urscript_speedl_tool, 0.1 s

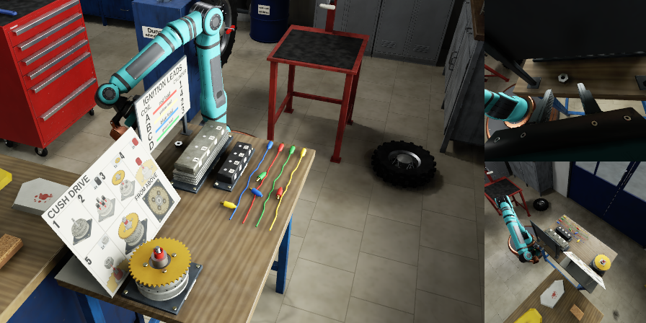R -323 981 1441, 78 62 -9, -11 0 -99, 47. Base. Camera 1055, 0 62 79, 100 0 0

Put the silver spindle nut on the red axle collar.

speedl(in_tool([-0.020, -0.015, 0.125, 0.04, 0.00, -0.02]), a=5)
rq_move(146)
set_base([0.000, 0.000, 0.00])
